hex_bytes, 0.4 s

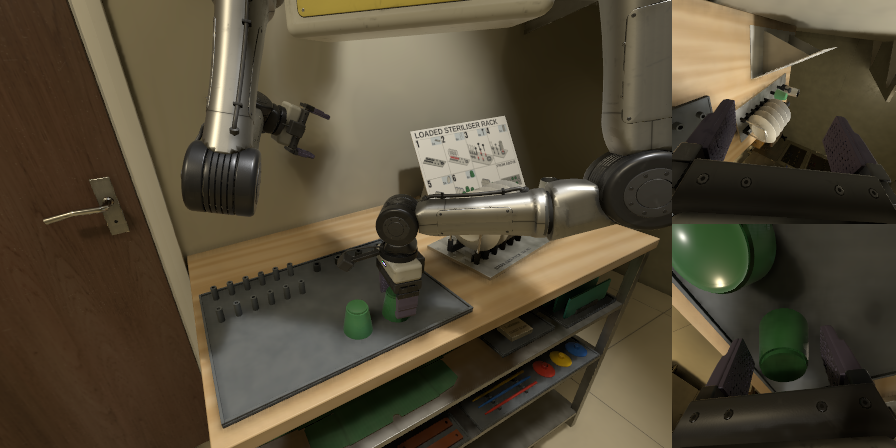R 97 427 514, 0 100 0, -24 0 97, 72. L -64 165 851, 76 45 48, 44 -89 14, 94. Base. Camera 474, -3 45 89, 100 6 0

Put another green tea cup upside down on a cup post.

7FD802808800800800A9D800800800800800800000800800800
